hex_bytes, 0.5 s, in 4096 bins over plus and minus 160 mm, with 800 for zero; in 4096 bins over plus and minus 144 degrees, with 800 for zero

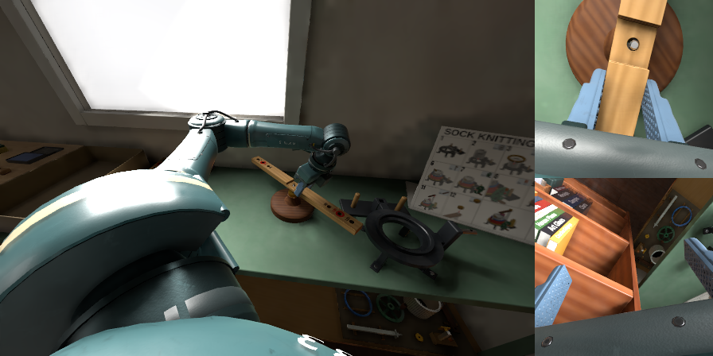R 449 74 -65, 0 100 0, -61 0 79, 110. L 116 371 445, -21 94 26, 79 0 61, 36. Base. Head 52 36. Camera 479, 0 59 81, 100 0 0

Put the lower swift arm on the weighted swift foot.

800800800800800800000800824816800800800FE5800800800800800
